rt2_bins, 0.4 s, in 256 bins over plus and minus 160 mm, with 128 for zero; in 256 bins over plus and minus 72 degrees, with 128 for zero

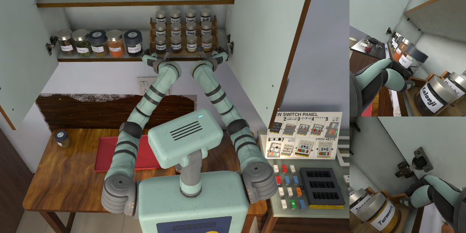R 630 -198 1504, 99 -2 -17, -2 -100 -2, 2, tips 14 31 104, 18 45 106, 7 46 105. L 652 100 1506, 98 -12 -17, -12 -99 1, 2, tips 13 -33 104, 18 -48 106, 4 -48 105. Base. Camera -473 57 2267, 69 -3 -73, -8 -100 -4

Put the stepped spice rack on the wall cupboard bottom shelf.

0 128 128 125 128 128 128 255 128 128 128 128 128 128 128 127 127 128 128 124 128 128 128 255 128 128 128 128 128 128 128 128 128 128 128 128
